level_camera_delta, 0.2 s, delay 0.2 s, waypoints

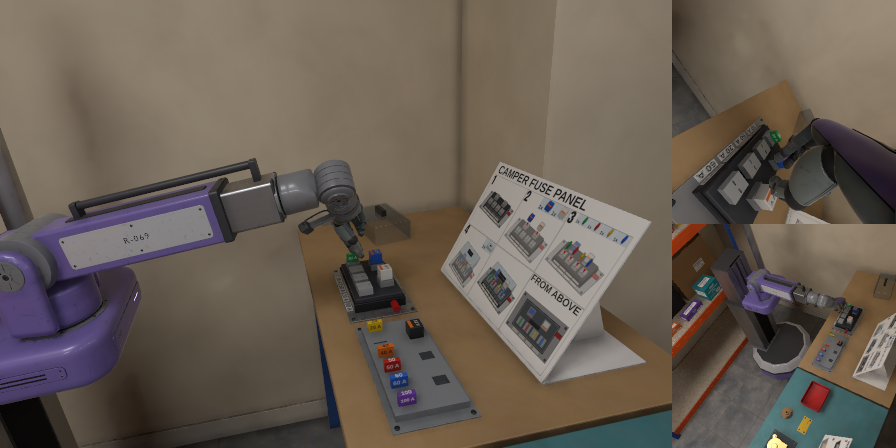R 8 397 864, 36 93 10, -26 -1 97, 18, tips 15 32 122, 24 64 123, 7 64 123, -9 31 78, -18 32 70. Base. Camera 530, -3 36 93, 100 9 0

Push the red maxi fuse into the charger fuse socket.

R514510399500496501501t499499499i500501500m501501500r500500499l500500500 B499500500
